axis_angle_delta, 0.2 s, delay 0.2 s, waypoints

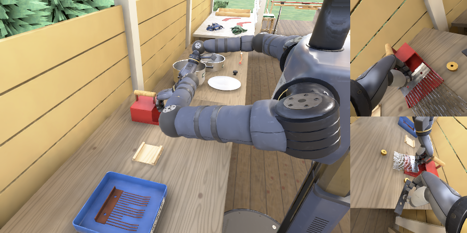R 529 -349 81, 0 0 -100, 20 98 0, 4, tips 15 33 124, 16 59 126, 7 45 63, -10 43 56, -22 42 51. L 575 -151 58, 15 0 -99, -99 4 -15, 0, tips 16 -43 124, 19 -56 125, 5 -53 125, -12 -48 120, -28 -52 109. Base. Camera 157 630 628, 35 -74 -57, -91 -42 0

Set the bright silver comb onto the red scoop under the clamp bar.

right position: 0.0 0.0 0.0; rotation: -0.05 0.06 1.00 0.4; gripper: 0.0; thumb: 0.1 1.3 -0.4; index: 0.2 -1.1 -0.4; middle: 0.0 -0.1 0.1; ring: 0.0 0.0 0.0; little: 0.1 0.0 0.0
left position: -0.2 -0.1 -0.4; rotation: 0.10 0.37 -0.93 7.4; thumb: 0.1 -3.2 -1.8; index: 0.0 1.8 -0.8; middle: 0.0 0.7 -0.3; ring: 0.0 0.3 -0.1; little: 0.0 -0.1 -0.1
base: 0.0 0.0 0.0
